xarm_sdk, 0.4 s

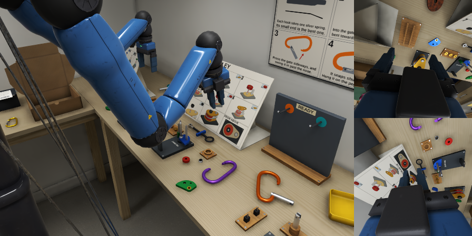R 550 -129 222, 24 4 -97, -91 35 -21, 23. L 614 383 214, 0 0 -100, 0 -100 0, 94. Base. Camera -99 -704 652, 55 67 -49, 76 -65 -4
right.set_servo_cartesian([550.2, -128.8, 222.1, -167.5, 6.9, -109.3])
right.set_gripper_position(205)
left.set_servo_cartesian([614.0, 383.1, 214.5, 179.8, 0.2, -0.2])
left.set_gripper_position(850)
base.move(0.0, 0.0, 0.0)

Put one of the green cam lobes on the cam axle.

right.set_servo_cartesian([550.2, -132.1, 221.8, -167.6, 7.1, -109.3])
left.set_servo_cartesian([613.9, 379.7, 215.8, 180.0, 0.2, -0.2])
base.move(1.1, 26.0, -1.4)
